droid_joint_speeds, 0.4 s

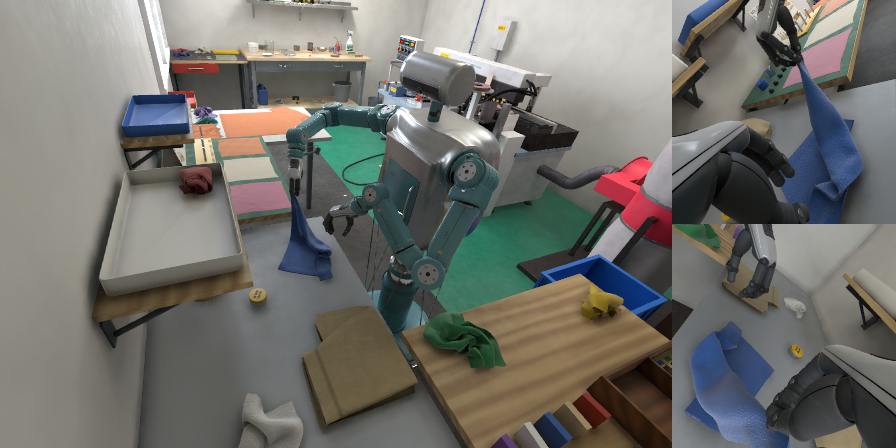R joints 69 67 -73 112 94 -51 -26, 442 -231 190, 2 3 -100, 45 89 3, 0, tips 14 41 125, 21 46 124, 5 53 127. L joints 35 22 -53 132 24 -92 30, 360 20 168, 2 -3 -100, -77 64 -3, 30, tips 15 -24 125, 21 -69 125, 4 -70 125. Torso joints 358. Base. Camera 751 825 860, -34 -73 -59, -92 38 7

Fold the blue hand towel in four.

[0.00, 0.00, 0.00, 0.00, 0.00, 0.00, 0.00, 1.00, 0.000, 0.000, 0.000, 0.000, 0.000, 0.000, 0.000, 0.000, 0.000, 0.07, 0.01, 0.08, -0.02, 0.12, -0.04, -0.03, 0.68, 0.000, 0.000, 0.000, 0.000, 0.000, 0.000, 0.000, 0.000, 0.000, 0.000, 0.000, 0.000, 0.000]
